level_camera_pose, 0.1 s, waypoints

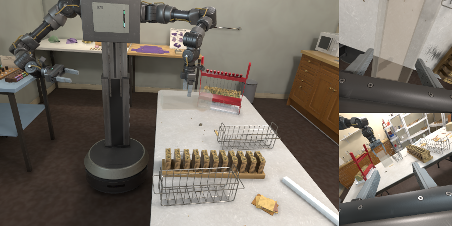R -475 406 1174, 99 5 -15, -16 24 -96, 70. L 135 482 1269, 0 100 0, 19 0 -98, 90. Base. Camera 750, 3 44 90, 100 -7 0
R381601544599505485484524404070 L534621567500600500519500402090 B500500500

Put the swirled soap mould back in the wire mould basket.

L534620567500600500519500402078 B504500501
